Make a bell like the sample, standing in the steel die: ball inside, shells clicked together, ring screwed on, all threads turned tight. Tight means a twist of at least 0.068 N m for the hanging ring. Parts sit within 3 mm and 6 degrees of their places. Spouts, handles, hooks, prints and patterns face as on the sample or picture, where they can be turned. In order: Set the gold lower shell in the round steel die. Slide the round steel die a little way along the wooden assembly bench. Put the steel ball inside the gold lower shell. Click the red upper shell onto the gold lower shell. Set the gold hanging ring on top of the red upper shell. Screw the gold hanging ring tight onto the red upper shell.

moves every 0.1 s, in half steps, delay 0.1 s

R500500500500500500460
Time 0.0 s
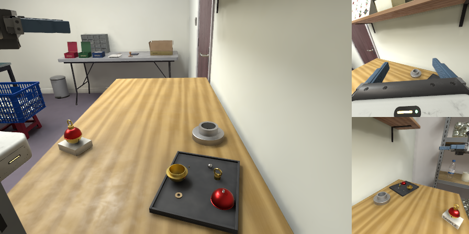C526 R439502368586508551551502414110e315455373

R504506501488494498460
R512518502470486496460
R520530501448474491500
R526540500431466490464
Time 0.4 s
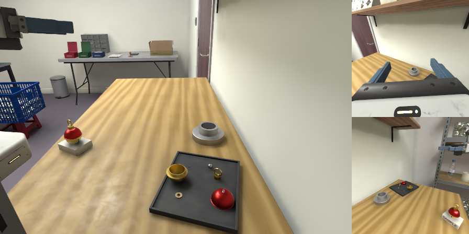C526 R440505368582513555557489418096e317454372

R527546499422460488500
R528548497421458486500
R527548496422456488500
R528546494423456486500
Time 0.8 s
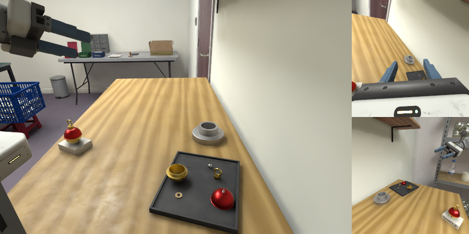C526 R446514367567539563572447456064e328454367

R528546494423454486500
R528546494423452486500
R528546492425452485500
R527544489426450486500
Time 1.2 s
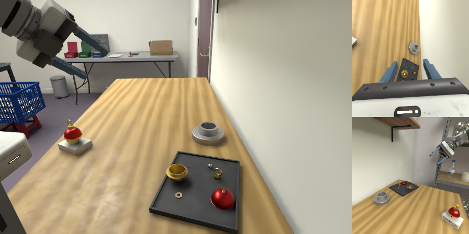C526 R452524366552566554571431515064e337454363

R527542489428446487500
R530542489432444488500
R529540487434442489500
R529538487434440489500
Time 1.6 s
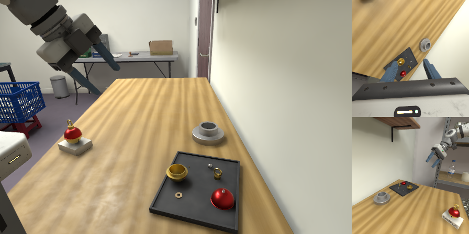C526 R458532364542584534547448571064e345456363

R527538489434438492500
R530538489437436495500
R531538487439434496500
R530538486437434498500
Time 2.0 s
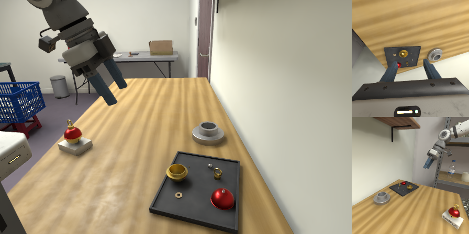C526 R464540361536593511505487599064e353457364

R529534487439434499500
R530532489439434502500
R533534488442432504500
R533534488442430507500
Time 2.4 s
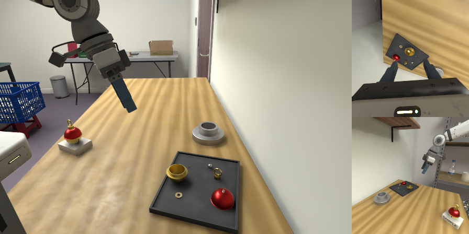C526 R470547359537592487459529586064e361460367

R533534488441430509500
R533532491443432510500
R533532491444432511500
R535532490443432513500
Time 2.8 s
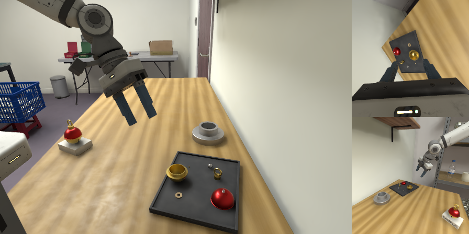C526 R478554357541586470423551539064e369463369

R535532490445430514500
R536530494445430514500
R536530494443432515500
R536530494443432515500
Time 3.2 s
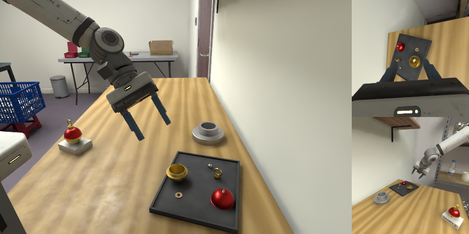C526 R485561355551577460414545477064e375467371

R538532495444432518500
R535532495444432518500
R531526497450440516500
R525522498461452512500
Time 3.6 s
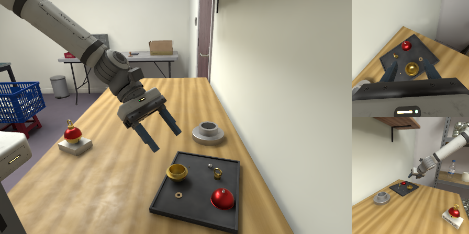C526 R492568354561567459434514426064e382471372

R515512497476470507500
R506506499
hold
R500498500500500500500
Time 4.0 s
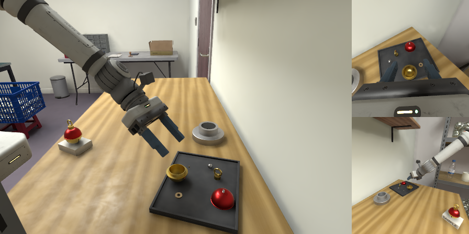C526 R495570354566564461449500414064e385473372

hold
hold
R499502502500500500488
R500518503
R502538507
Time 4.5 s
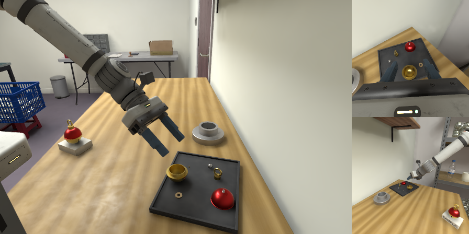C526 R495570354566564461449500414064e385473372

R506562508
R508576509
R509570505
R508548499
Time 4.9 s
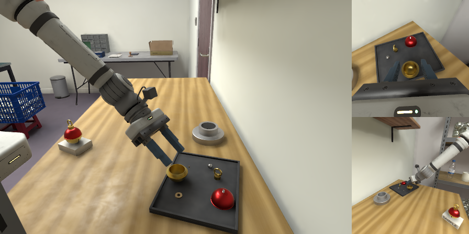C526 R496581355565565461449500414052e392478373

R504522498
R501506498
hold
hold
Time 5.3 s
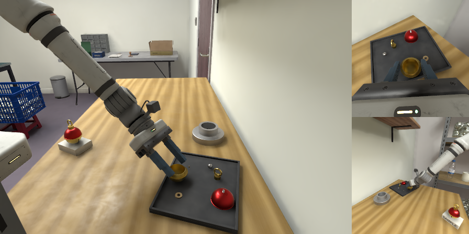C526 R497588355566565461449500414052e396482373

R500502500
R501506498
R503510497
R503510497
R500500500
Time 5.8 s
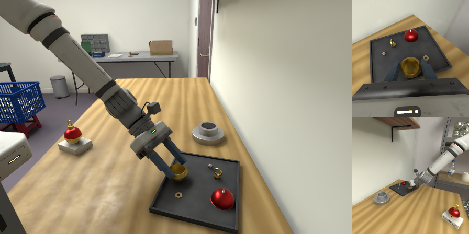C526 R498589355565565461449500414052e397483373

hold
hold
hold
hold
hold
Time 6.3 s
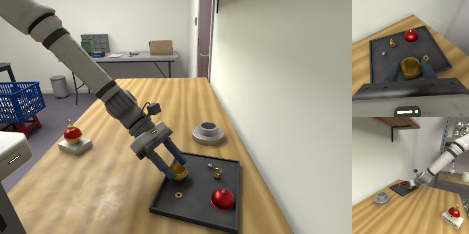C526 R498589355566565461449500414052e397483373

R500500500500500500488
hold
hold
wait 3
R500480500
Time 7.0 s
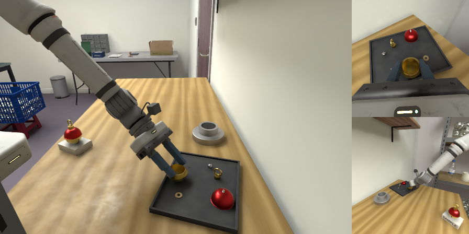C526 R498589355566564461449500414044e397483373

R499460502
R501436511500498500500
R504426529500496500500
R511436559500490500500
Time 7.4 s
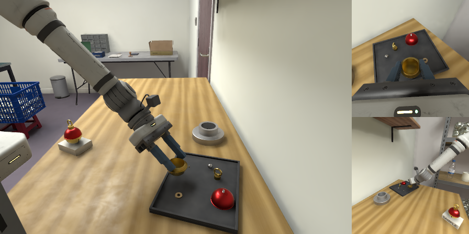C526 R498582356566565461449500414045e393479373

R514456587500486500500
R517474605500482500500
R520482615500482500500
R518486616500480500500
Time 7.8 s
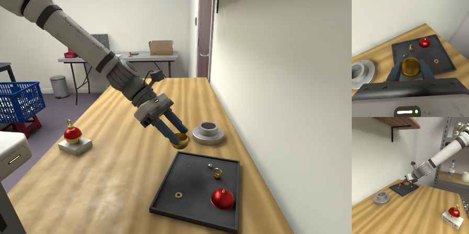C526 R501572372569565467457500410044e389476379

R518484616500480500500
R518484611503480500500
R515486601503482500500
R512492577500488500500
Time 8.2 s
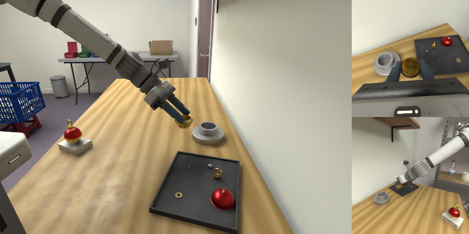C526 R504569395573565477470500405044e389478387

R509494552500492500500
R504496524
hold
R500498500
